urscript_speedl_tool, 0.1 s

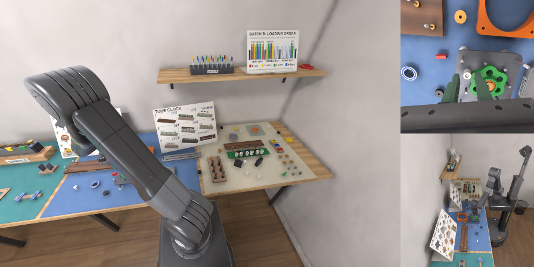R -443 629 430, 0 100 0, 95 0 30, 26. Base. Head -9 41. Camera 723, 0 66 75, 100 0 0

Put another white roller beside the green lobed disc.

speedl(in_tool([-0.006, -0.022, -0.126, 0.00, 0.00, 0.00]), a=5)
rq_move(194)
set_base([0.000, 0.000, 0.00])
set_head([0.00, 0.00])
